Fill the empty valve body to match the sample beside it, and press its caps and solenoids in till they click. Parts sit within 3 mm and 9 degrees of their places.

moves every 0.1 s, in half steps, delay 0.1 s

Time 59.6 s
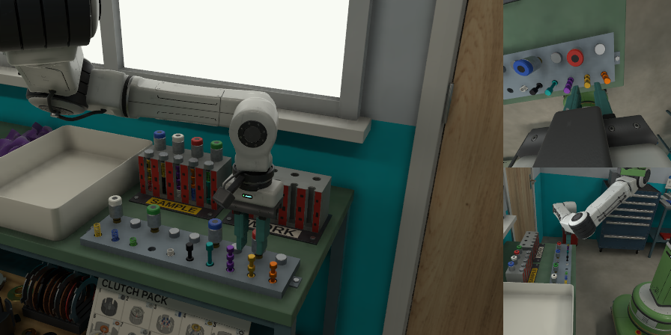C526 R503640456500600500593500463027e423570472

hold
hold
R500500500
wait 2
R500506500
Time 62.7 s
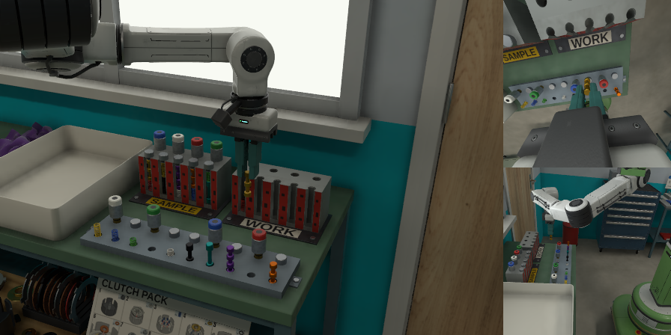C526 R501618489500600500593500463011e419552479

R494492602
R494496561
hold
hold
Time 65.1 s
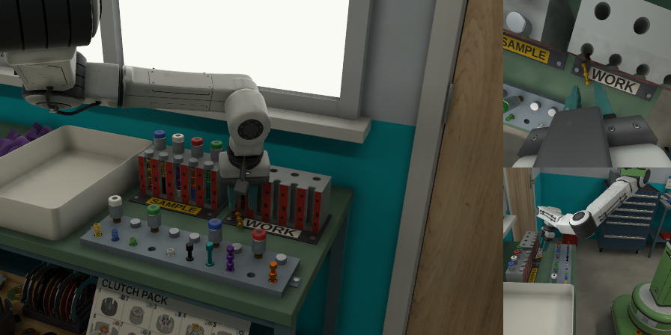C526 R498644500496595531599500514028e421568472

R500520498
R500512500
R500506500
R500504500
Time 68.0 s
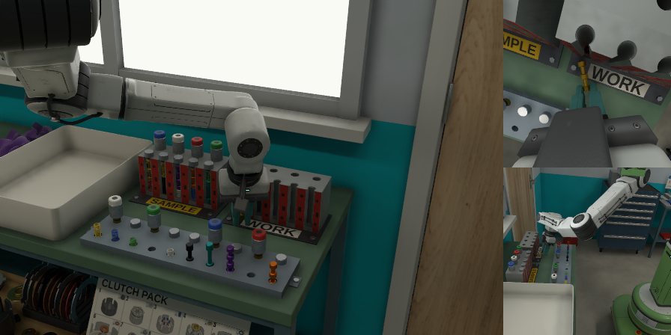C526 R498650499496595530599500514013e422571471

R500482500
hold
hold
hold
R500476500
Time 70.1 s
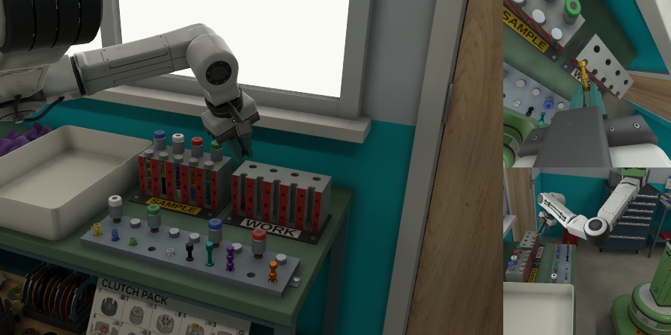C526 R499616503525590535577460549013e404570463

R501496510498476472500
R501496510494478471500
R499494510492480471500e486530459
R499494508490482471500e489526463
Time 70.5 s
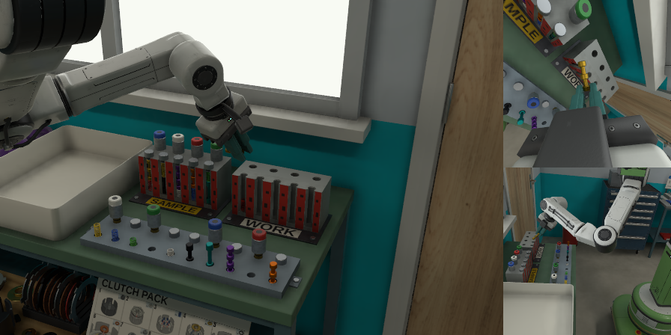C526 R499615505536585538558447562013e401579453

R499496508490482471500
R501496508490482471500
R501494508488482471500
R501494508488480469500
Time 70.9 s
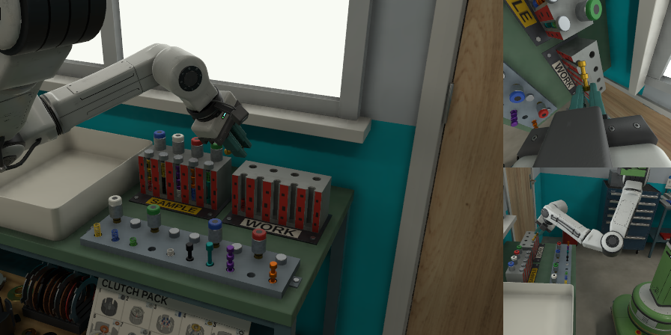C526 R499614507549579538537442572013e399585445

R499494510490480469500
R499494510490480471500e507528459
R499494510490482471500
R499494508488482471500
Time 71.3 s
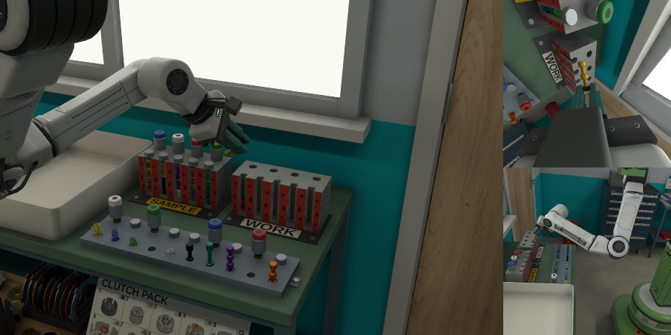C526 R499613509559570540514443581013e401592436

R499494508486484470500
R499492508484486470500
R499494508482490470500
R501494508480490470500
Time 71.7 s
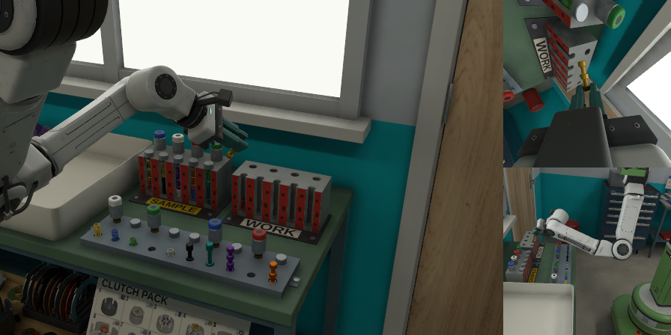C526 R499612511569560540492451587013e404598428

R501494508480490470500e516514484
R501494508480490472500
R499494508480490472500
R499494506480490470500
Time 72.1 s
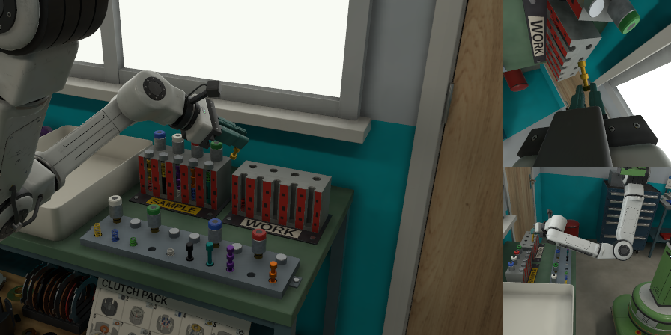C526 R499611513578551538477467592013e408601424

R499494508482490470500
R501496508482490470500
R501500508480490472500
R501510508485492478500
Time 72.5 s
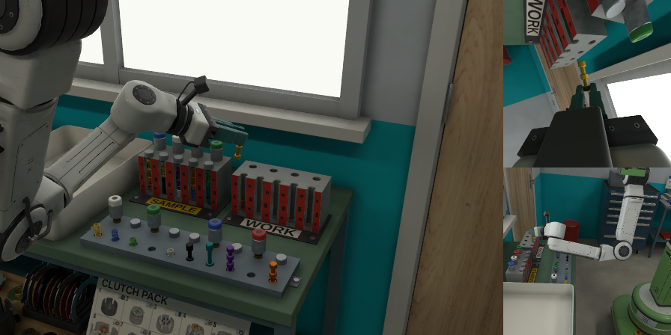C526 R499610514585538537465487593013e414605420

R503522510490494485500
R507530507495496493500e516506496
R509530505
R506522501500500500500
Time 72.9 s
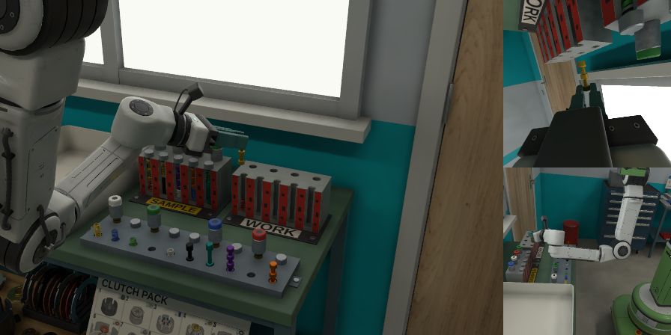C526 R499613516587531538460499592013e419608417

R504514501
R502510502
hold
hold
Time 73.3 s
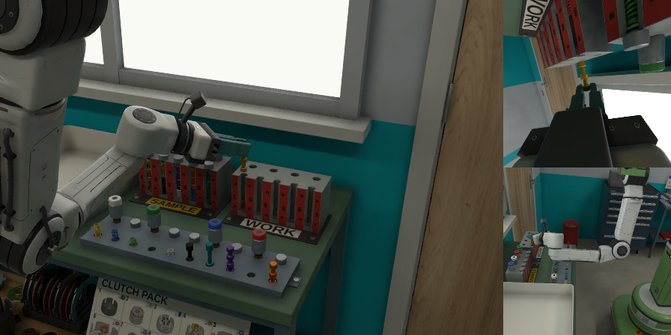C526 R500617517587531538460499592013e420608417

R500500498
hold
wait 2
R500502500
R500506500
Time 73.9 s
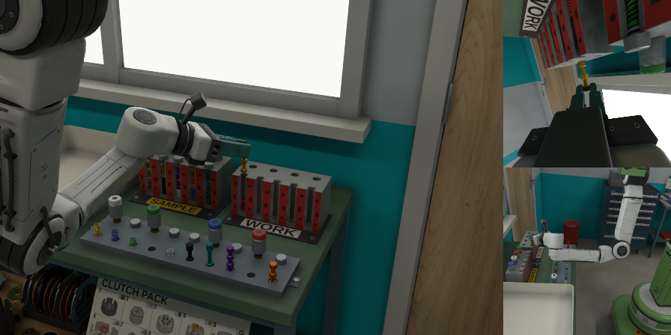C526 R500618516587531538460499592013e421608417

R500510500
R500512500
R500512500
R498510500
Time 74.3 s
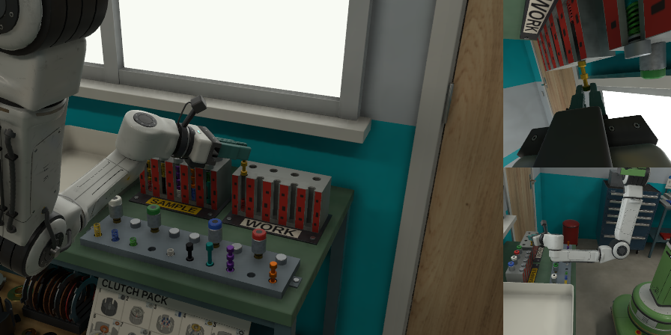C526 R501620516587531538460499592013e421608417

R500512500
R500512500
R500510500
R500510500
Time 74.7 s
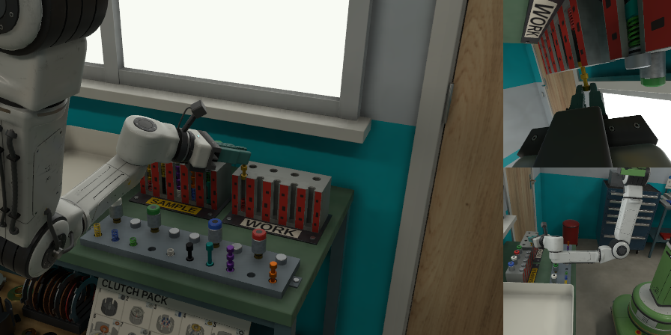C526 R500622516587531538460499592013e422609416

R500510500
R500512500
R500512500
R500512498
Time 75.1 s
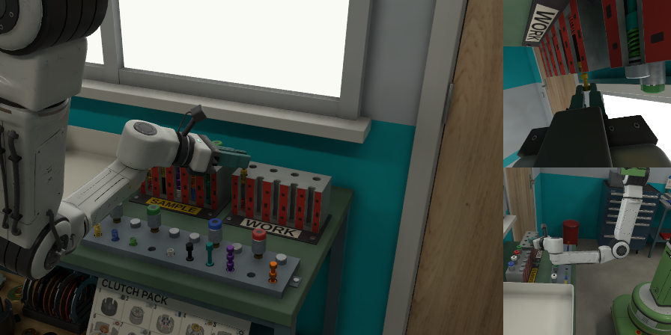C526 R500624517587531538460499592013e423609416

R500510498
R500510500
R500512500
R500512500
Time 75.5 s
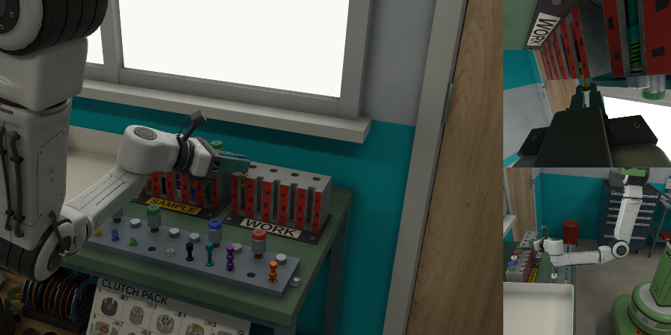C526 R500627516587531538460499592013e424610415

R500510500
hold
hold
hold
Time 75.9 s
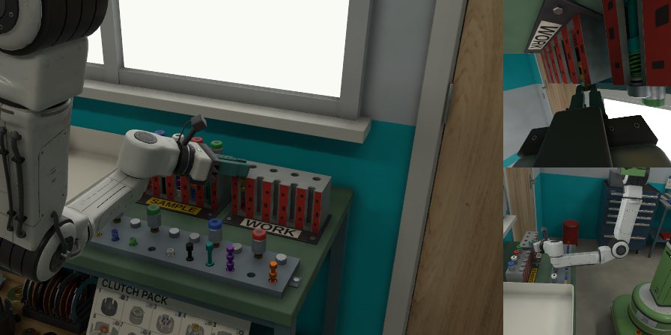C526 R500629517587531538460499592013e425610415

R500498500500500498510
R500500500500500498506
hold
hold
hold
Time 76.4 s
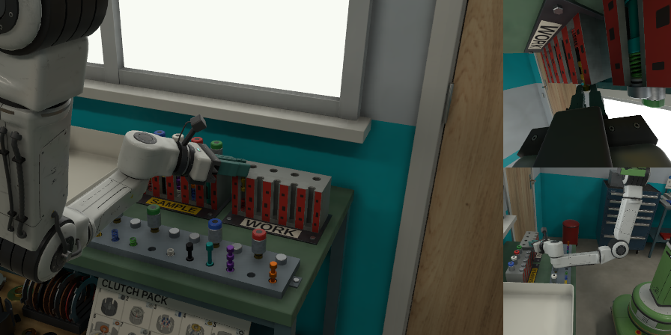C526 R500629517587530538460500592013e425610415

hold
hold
R500498498
R500492498500500500508
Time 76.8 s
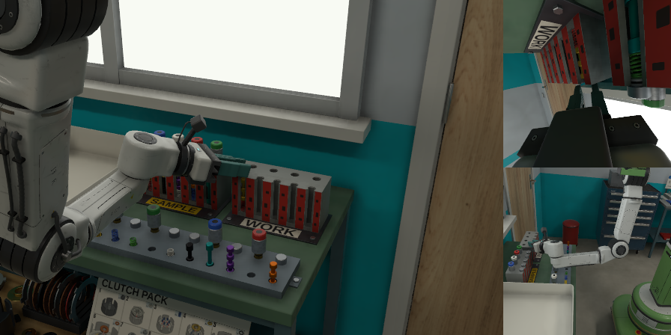C526 R500629517587530538460500592019e425610415

R500472498e483496506
R497458496503502504500e473492508
R492462489508508511500e471490506
R493478481513512518500e472490504
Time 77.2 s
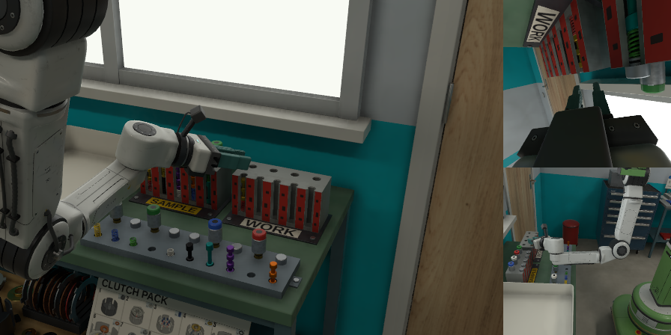C526 R500622515587533537462496593027e421609416

R491492479517514524500e469490506
R491500479520516526500
R489504479520518526500
R489506477520518528500
